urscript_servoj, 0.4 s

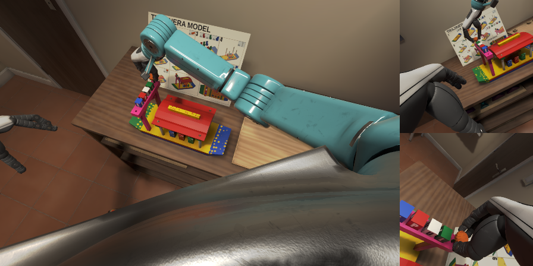R joints 51 0 -45 68 23 -69 3, 580 8 217, 9 -12 -99, 79 61 0, 19, tips 16 27 125, 21 61 126, 4 61 125. L joints 2 53 8 113 83 -77 -11, 375 327 263, -16 -25 -96, -84 54 0, 96, tips 15 12 123, 21 -106 124, 4 -106 125. Torso joints 464. Base. Head -17 63. Camera 87 -19 680, 43 -13 -89, -30 -96 0
servoj([0.8988, -0.0057, -0.7779, 1.1852, 0.3975, -1.2009, 0.0487]) # right
rq_move(205) # right
set_thumb([0.016, 0.027, 0.125]) # right
set_index([0.021, 0.061, 0.126]) # right
set_middle([0.004, 0.061, 0.125]) # right
servoj([0.0274, 0.9329, 0.1459, 1.9648, 1.4460, -1.3507, -0.2006]) # left
rq_move(0) # left
set_thumb([0.015, 0.012, 0.123]) # left
set_index([0.021, -0.106, 0.124]) # left
set_middle([0.004, -0.106, 0.125]) # left
set_torso([0.464])
set_base([0.000, 0.000, 0.0000])
set_head([-0.3005, 1.0991])

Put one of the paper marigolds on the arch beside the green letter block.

servoj([0.8939, -0.0064, -0.7798, 1.1765, 0.3943, -1.1887, 0.0475]) # right
rq_move(243) # right
set_thumb([0.018, 0.040, 0.122]) # right
set_index([0.020, 0.051, 0.123]) # right
set_middle([0.005, 0.059, 0.124]) # right
servoj([0.0288, 0.9328, 0.1447, 1.9636, 1.4459, -1.3508, -0.2008]) # left
set_head([-0.2985, 1.0964])
